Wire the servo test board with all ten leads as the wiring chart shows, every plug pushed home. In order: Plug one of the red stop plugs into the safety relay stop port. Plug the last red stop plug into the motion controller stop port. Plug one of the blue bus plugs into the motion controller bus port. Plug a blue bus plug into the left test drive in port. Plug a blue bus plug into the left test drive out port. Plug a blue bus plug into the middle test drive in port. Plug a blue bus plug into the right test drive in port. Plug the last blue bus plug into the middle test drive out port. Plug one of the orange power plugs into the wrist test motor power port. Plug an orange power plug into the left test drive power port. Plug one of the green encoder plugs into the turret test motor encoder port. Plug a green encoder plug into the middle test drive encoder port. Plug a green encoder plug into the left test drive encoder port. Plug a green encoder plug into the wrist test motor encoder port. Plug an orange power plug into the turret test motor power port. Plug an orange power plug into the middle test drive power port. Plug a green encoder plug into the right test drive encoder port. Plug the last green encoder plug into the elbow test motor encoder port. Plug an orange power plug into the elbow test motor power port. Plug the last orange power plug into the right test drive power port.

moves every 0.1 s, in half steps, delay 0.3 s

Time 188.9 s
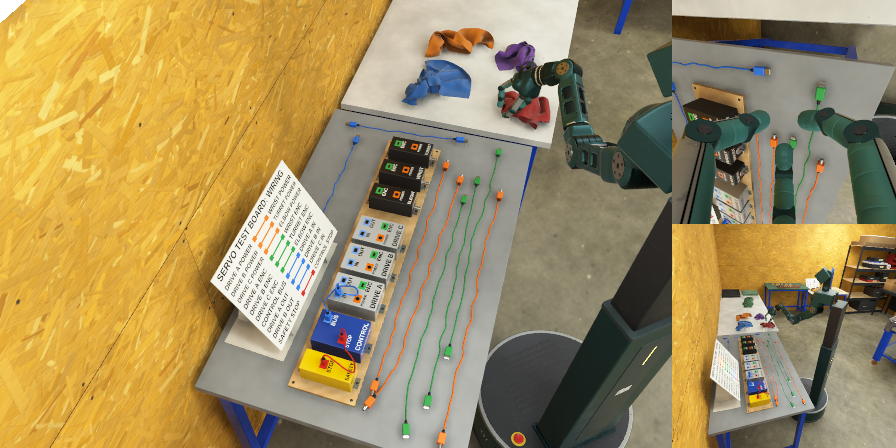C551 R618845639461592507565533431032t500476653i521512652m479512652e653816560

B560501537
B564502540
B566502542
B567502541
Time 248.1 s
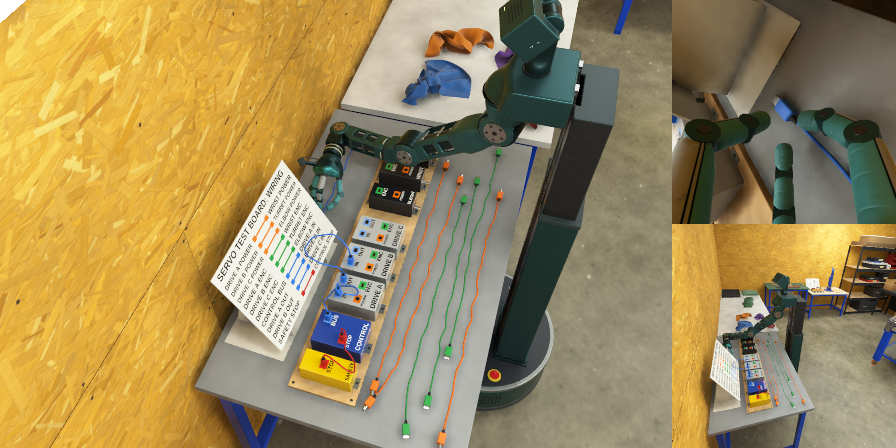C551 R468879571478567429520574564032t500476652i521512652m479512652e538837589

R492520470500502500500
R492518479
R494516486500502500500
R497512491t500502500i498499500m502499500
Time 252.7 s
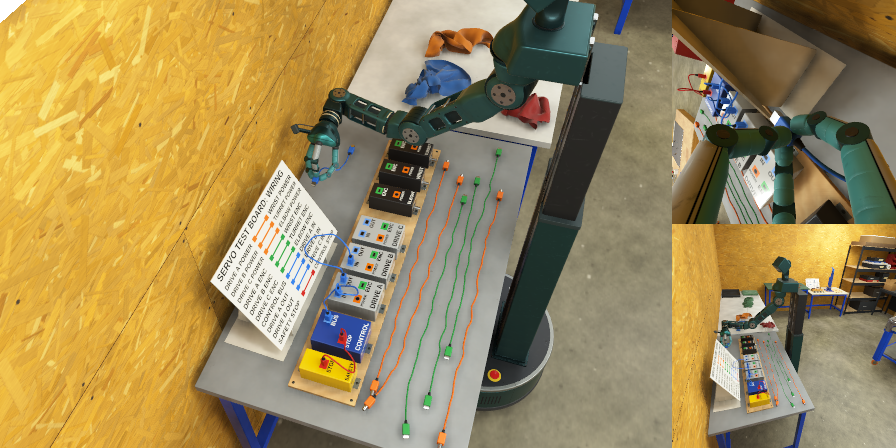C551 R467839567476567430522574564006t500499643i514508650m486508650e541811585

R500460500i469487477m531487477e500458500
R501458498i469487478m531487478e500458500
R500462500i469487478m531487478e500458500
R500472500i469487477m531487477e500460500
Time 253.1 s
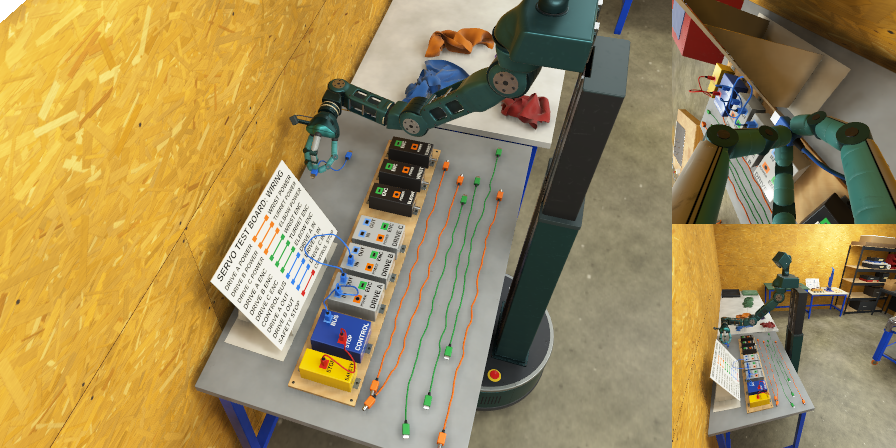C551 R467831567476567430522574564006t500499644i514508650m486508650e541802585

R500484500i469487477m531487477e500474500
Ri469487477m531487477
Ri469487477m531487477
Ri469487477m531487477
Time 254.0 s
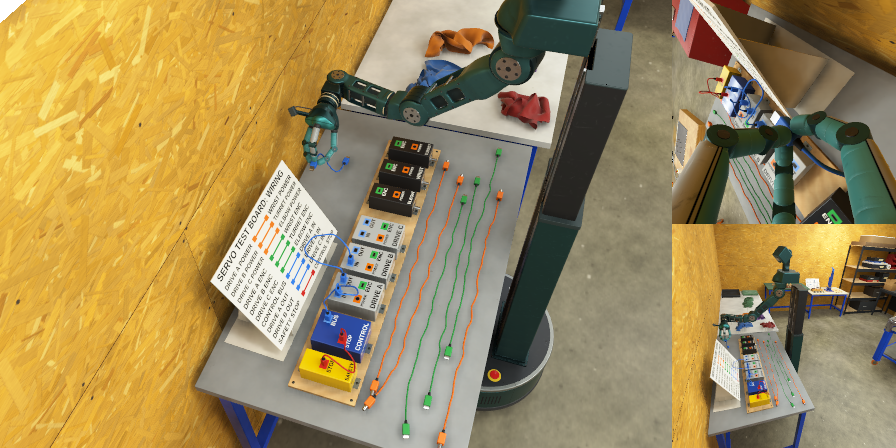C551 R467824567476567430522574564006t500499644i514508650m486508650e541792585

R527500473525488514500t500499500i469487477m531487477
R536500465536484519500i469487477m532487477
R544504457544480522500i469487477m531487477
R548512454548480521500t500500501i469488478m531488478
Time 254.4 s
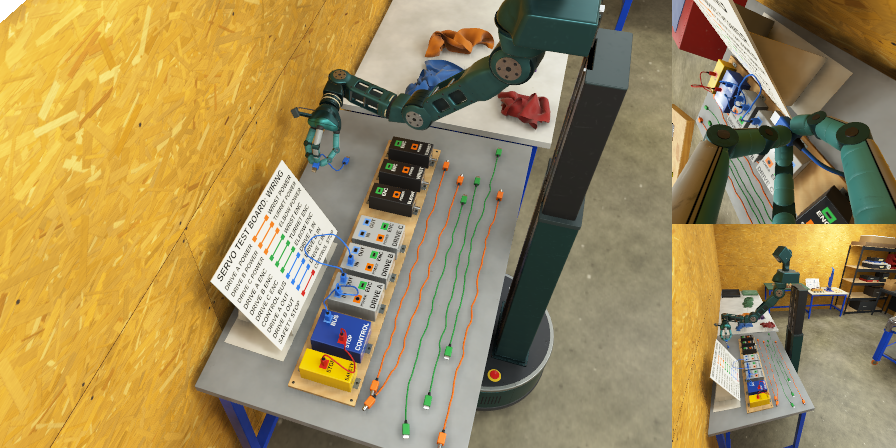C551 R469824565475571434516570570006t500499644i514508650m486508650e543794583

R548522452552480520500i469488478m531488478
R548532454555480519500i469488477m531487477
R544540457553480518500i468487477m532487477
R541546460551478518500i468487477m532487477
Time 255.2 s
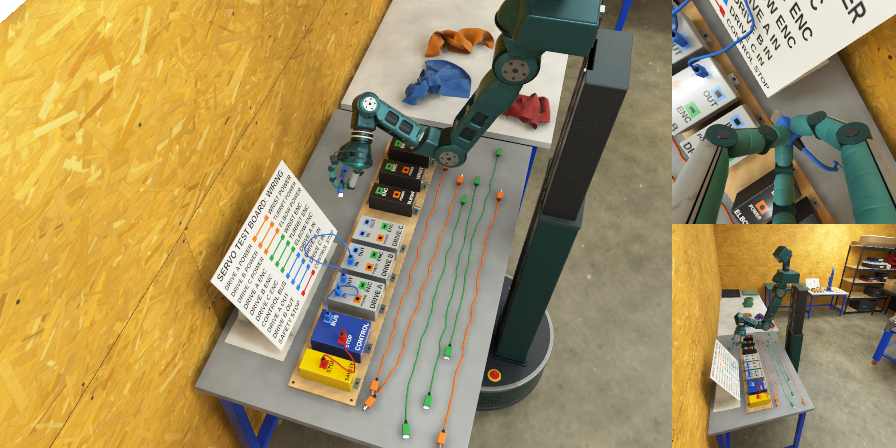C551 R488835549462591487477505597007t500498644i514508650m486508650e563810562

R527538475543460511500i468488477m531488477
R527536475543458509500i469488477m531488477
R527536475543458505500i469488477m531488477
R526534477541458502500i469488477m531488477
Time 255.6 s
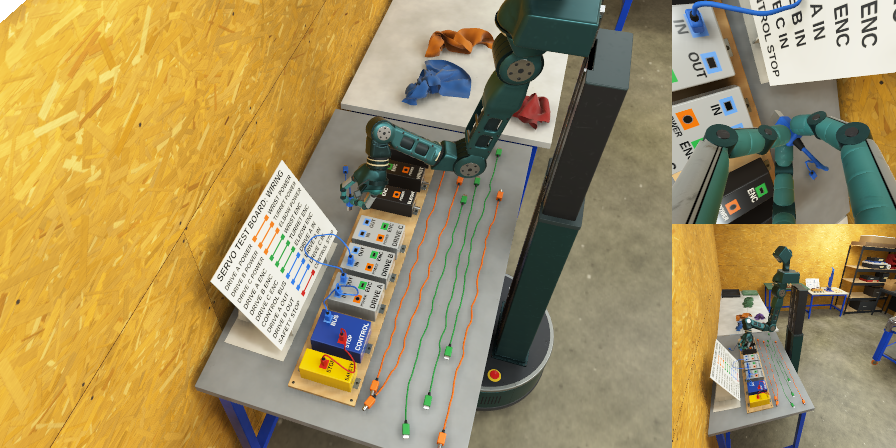C551 R494845543451587506455469584007t500498644i514508650m486508650e574814555

R523534478541458502500i468488477m531488477
R520532481537462501500t500499500i469488477m531488477
R517530486529470501500i469488477m531488477
R512526489521480500500i469488478m531488478
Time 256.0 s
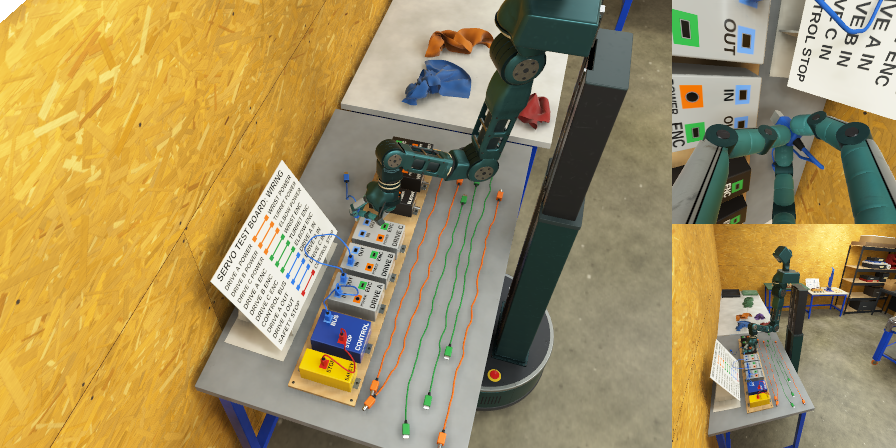C551 R499852538444581516435445552007t500498644i514508650m486508650e581815552

R508518494510490501500t500500501i469488478m531488478
R502512499504496499500i469488478m531488478
Ri469488478m531488478
R500500500500500500500i469488478m531488478
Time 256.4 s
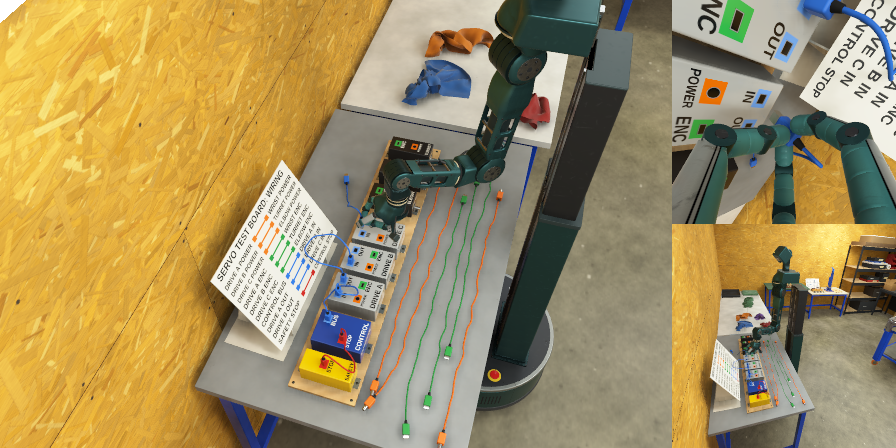C551 R502858536440577520427436526007t500497644i514508650m486508650e585816552

Ri469488478m531488478
Ri469488478m531488478
Ri469488478m531488478
R500500500i469489478m531488478
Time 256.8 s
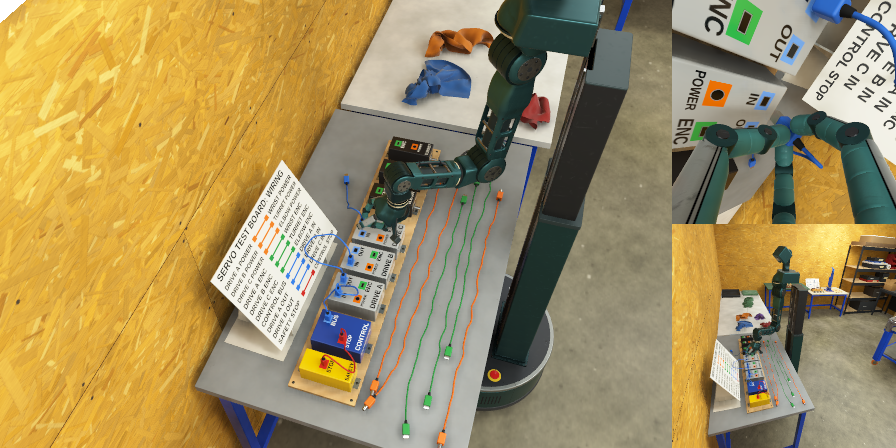C551 R503859536440577520427436525007t500497644i514508650m486508650e585816552

R498504499i469489478m531488478
R498510499i469489478m531488478
R501514498i469489478m531488478
R501518498500498500500i469489478m531488478
R501518498i469489478m531488478
R500516500i469489478m531488478
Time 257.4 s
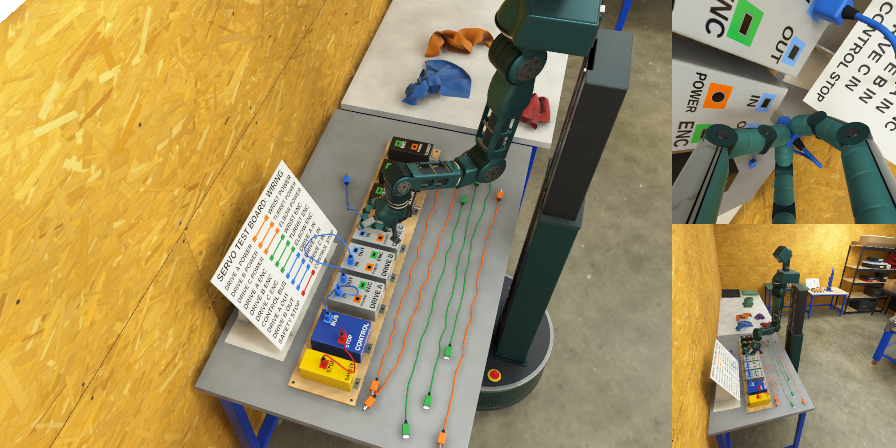C551 R502860536440577520427436525007t500497644i514508650m486508650e585816552

R500514500i469489478m531488478
R500512500i469489478m531488478
R500508500i469489478m531488478
R500504500i469489478m531488478
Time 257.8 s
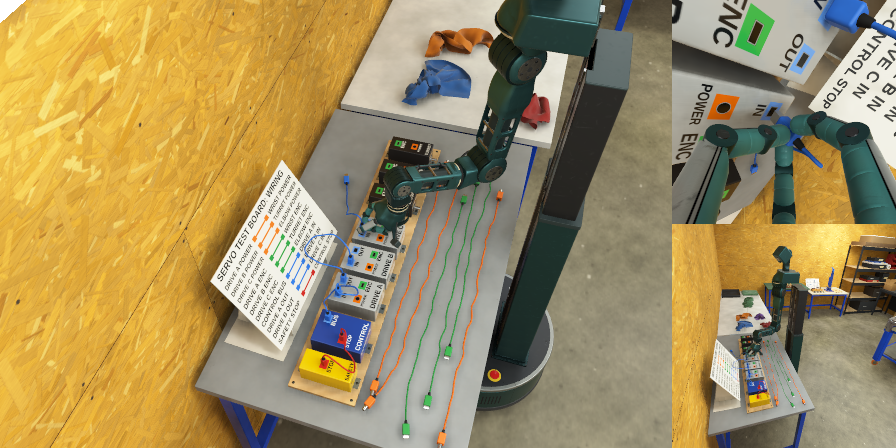C551 R502863535439577520427436525007t500497644i514508650m486508650e586816552

Ri469489478m531488478
Ri469489478m531488478
Ri469489478m531488478
Ri469489478m531489478
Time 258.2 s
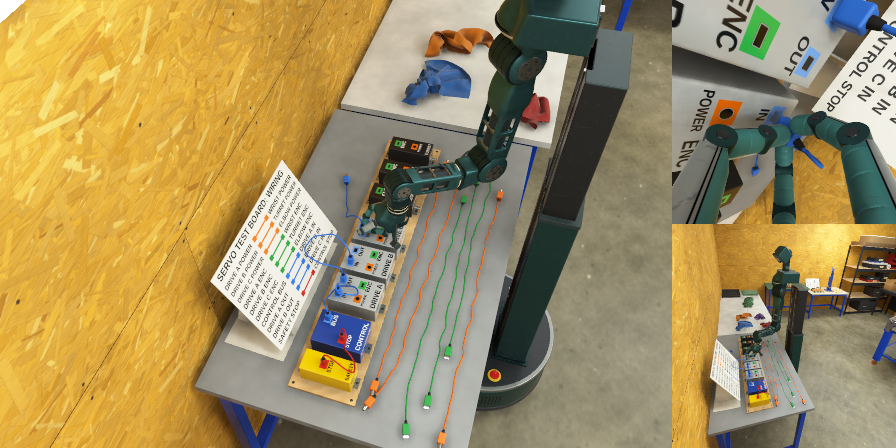C551 R502865535439577520427436525007t500498644i514508650m486508650e586816552

R500504500t500507495i461483466m539483466
R500506500498498501500t500509494i460482463m541482463
R500510500t500509494i459482462m541482462
R500514500i459482462m541481462
R498520501498500499500i459482463m541481462
R496522501i459482462m541482462
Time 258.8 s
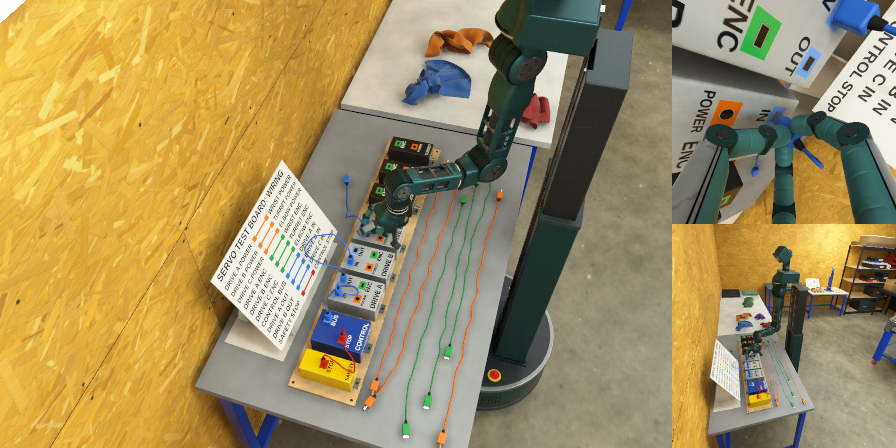C551 R502865535439577519427436525006t500498644i514508650m486508650e586816552

R496524501t500507495i459482462m541481461
R496524501i459482462m541482462
R496520501t500512490i463479466m537479467
hold
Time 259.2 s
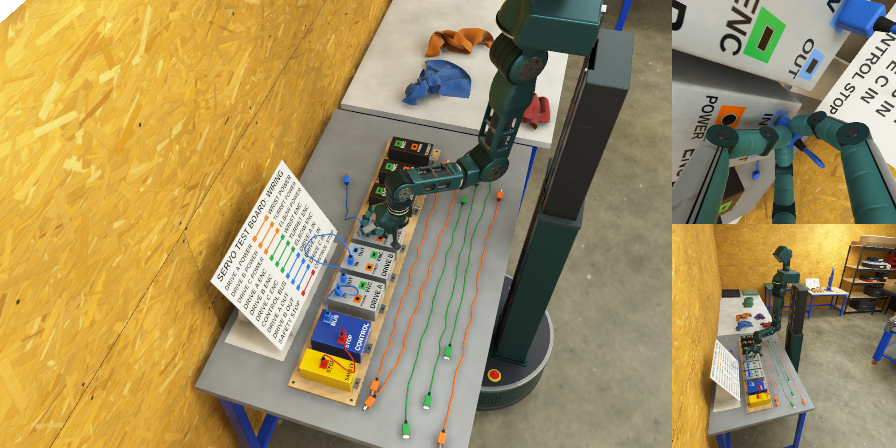C551 R502867536438576518428435525006t500499643i514508650m486508650e587816552

R496520501
hold
hold
R498510499t500507495i475486483m525486483
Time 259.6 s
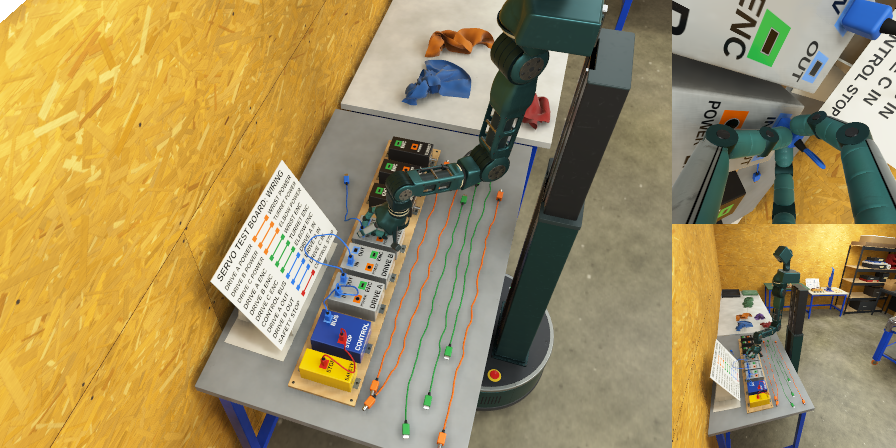C551 R502868536437576518429435525005t500500642i514508650m486508650e587816552

R500500500t500501499i495497498m505497498
R500500500t500498501i501500500m499500500
Rt500497501
Rt500496501i501501499m499500499
R500500500t500497501i501501500m499501500
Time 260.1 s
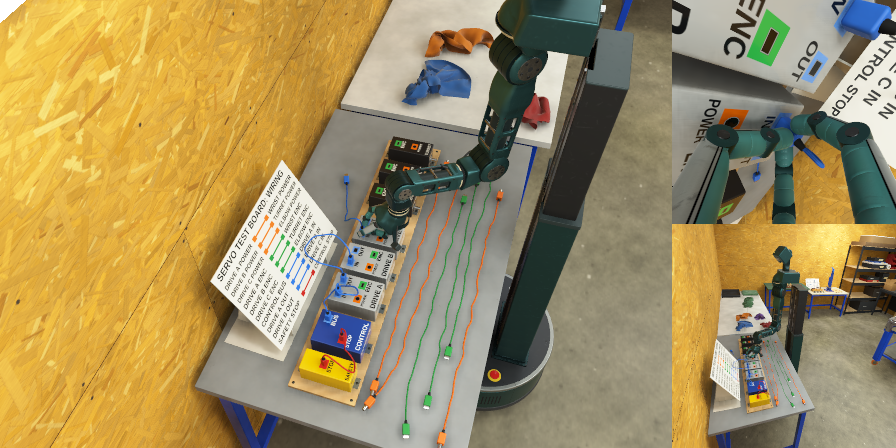C551 R502868535438577518428436525007t500501641i514508651m485509651e587816552

R501494498t500497501i502501500
R505488497m499501500
R511478497t500499500
R516470495i499500500
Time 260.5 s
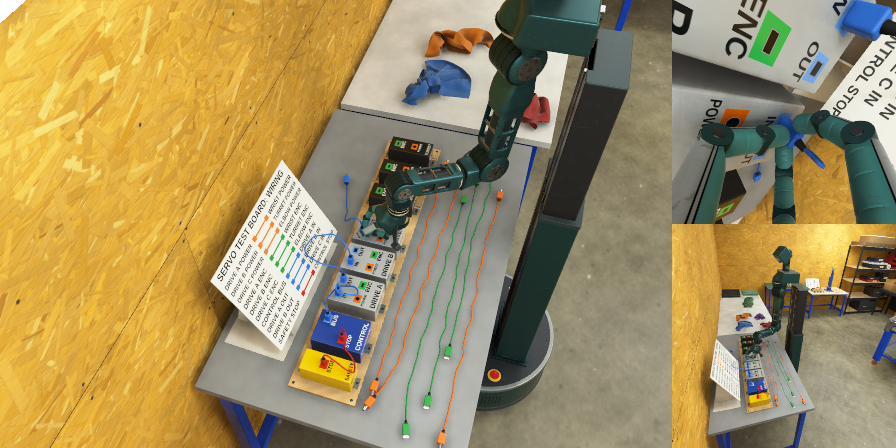C551 R503868535439577518427436525012t500496642i517510650m483510650e587816552

R518464495t500493504i501500501m499500501
R518466495t500487507i502501501m498501501
R514474496t500486507i503502501m498501501
R507484498t500489505m498501501
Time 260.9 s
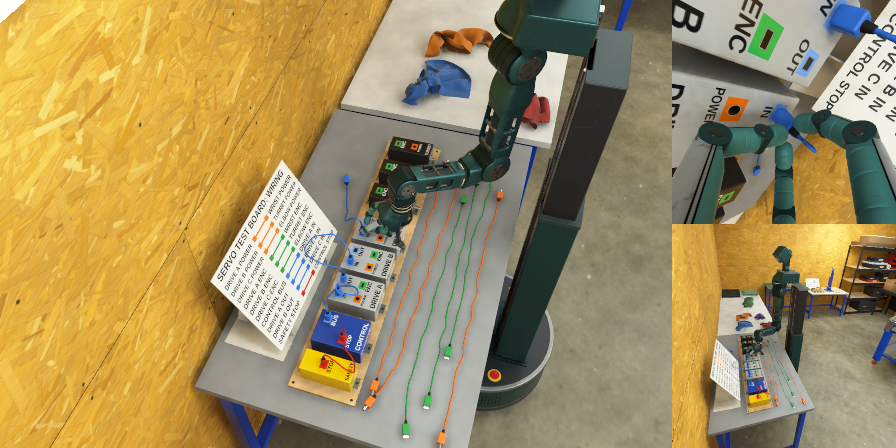C551 R505863534439577518427436525015t500495643i517510651m482510650e588816553

R502492499i502501501
Rt500496502
hold
hold
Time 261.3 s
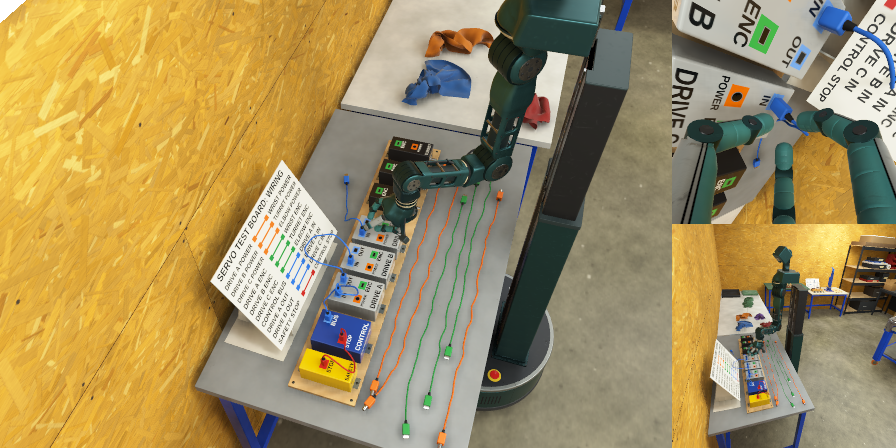C551 R508858534439577518427436525029t500479651i520512652m480512652e590816553

R505494510504494501500
R513488521510486503500
R521478536519478508500
R523470547526470510500
R518466558533464508500
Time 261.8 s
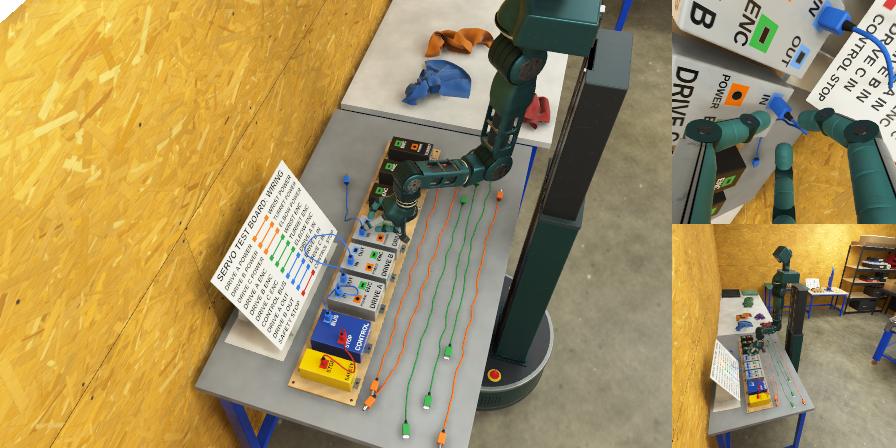C551 R508857534438576518427436524031t500476653i521512652m480512652e590816553

R508468563539462503500
R493476563544462499500
R480484559546464493500
R469490553548466487500
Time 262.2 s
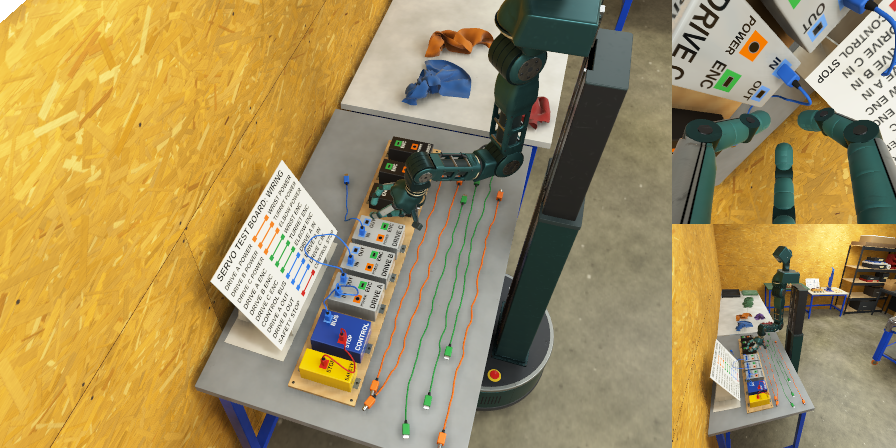C551 R512851544430570516429430496031t500476653i521512652m480512652e599816557

R465492552548468481500
R461494551547470477500
R458494548544474474500
R457494545541474469500
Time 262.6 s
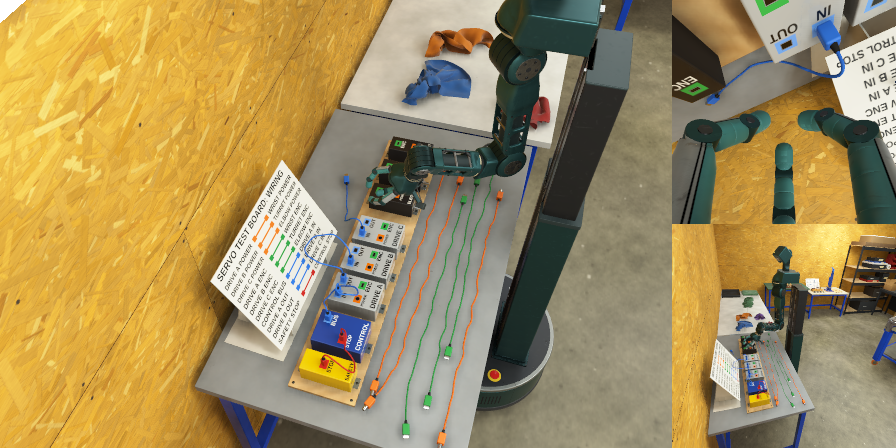C551 R509847557428567519433441456031t500476653i521512652m480512652e599816556

R457496545540476464500
R457496543539476462500
R456494541538476459500
R456494541534476458500
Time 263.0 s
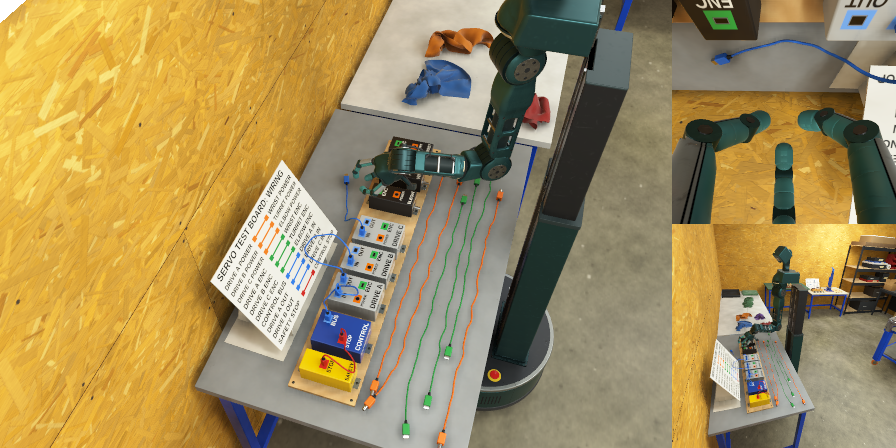C551 R500846567437573527437472427031t500476653i521512652m480512652e588816553

R459494540530478457500
R464494535527480458500
R470494531522482463500
R477496522515486471500
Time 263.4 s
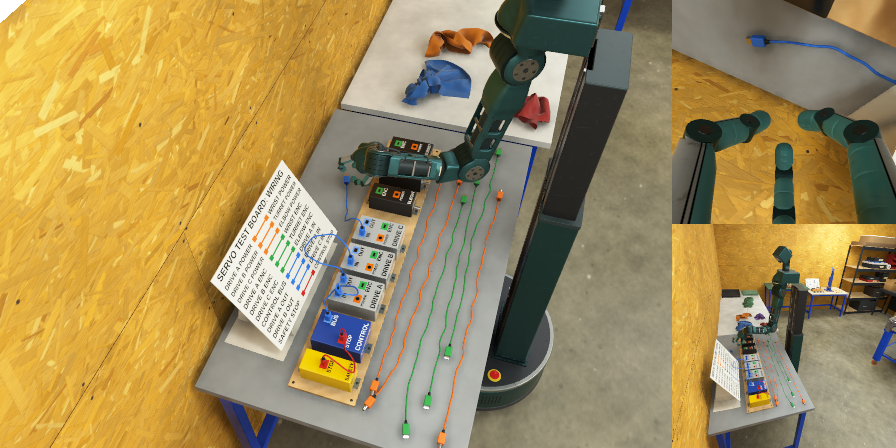C551 R492845577454581538449511415031t500476653i521512652m480512652e573814551

R485496514510492482500
R494498506507496492500
hold
R500498500
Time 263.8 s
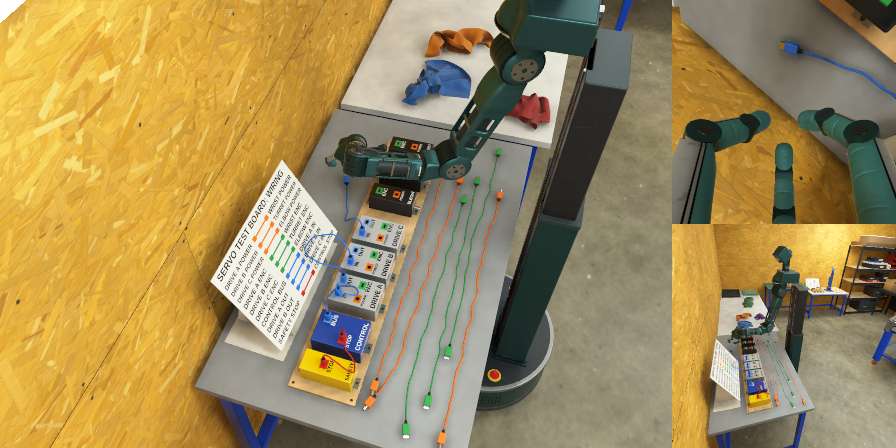C551 R485844583472584546468537413031t500476653i521512652m480512652e561810550

hold
R500502500
R500510500e500510500
R500526500e500526500
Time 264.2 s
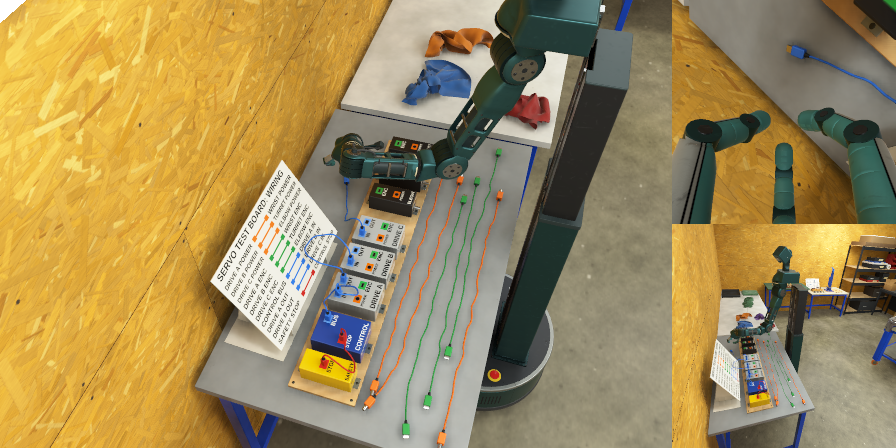C551 R485844584474584548471541414031t500476653i521512652m480512652e559809550

R500540500e500540500
R500550500e500544500
R500552500e500544500
R500550500e500544500
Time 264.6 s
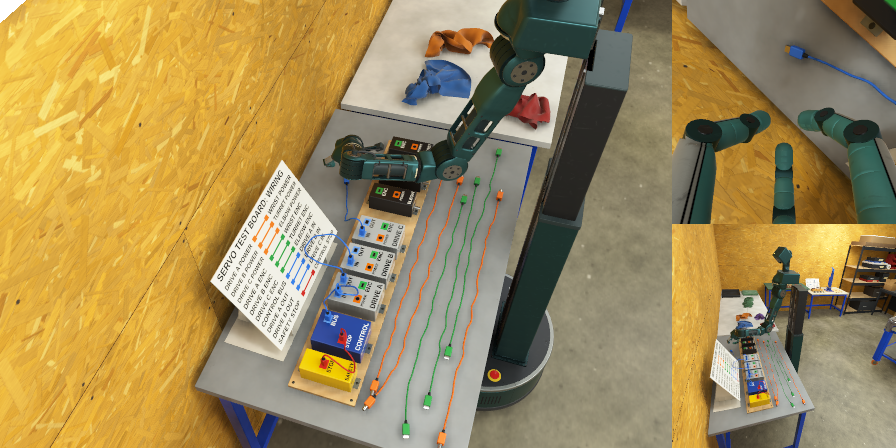C551 R485846584474584548471541414031t500476653i521512652m480512652e560812550

R500542500e500544500
R500530500e498542499
R500514500e498526499
hold
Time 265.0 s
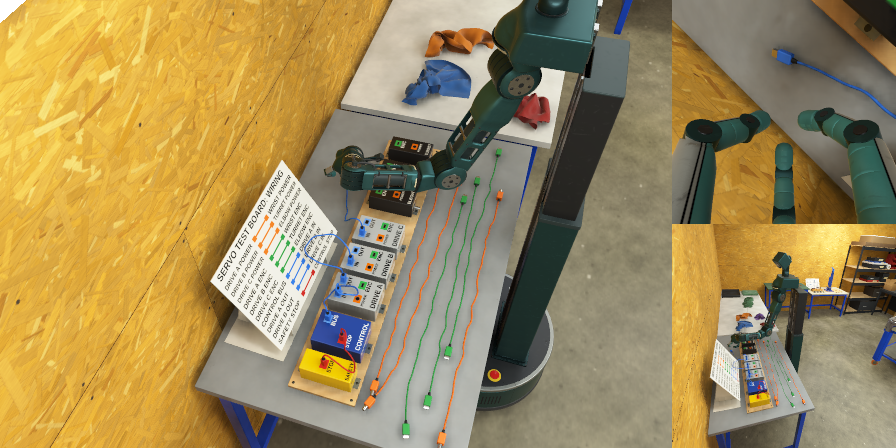C551 R485858584474584548471541414031t500476653i521512652m480512652e560824550

hold
hold
hold
R495504509502498494500
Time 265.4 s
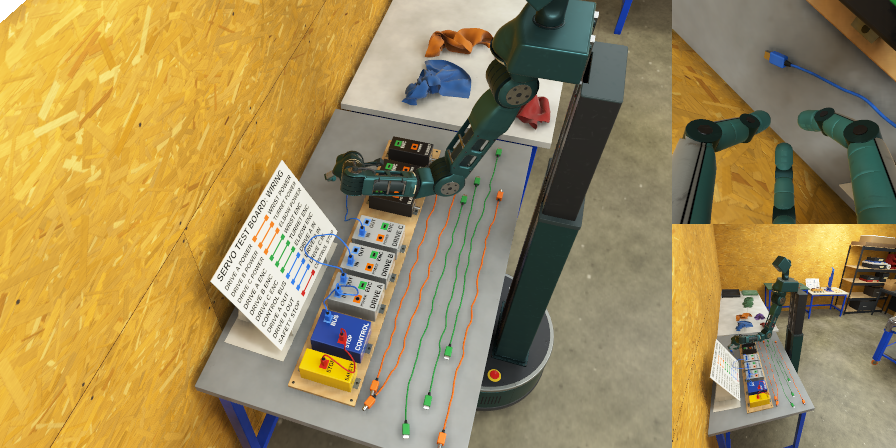C551 R485861584474584548471541414031t500476653i521512652m480512652e559827550

R492508519506498487500
R488516532511496476500
R488526540516492469500
R493538542519488464500
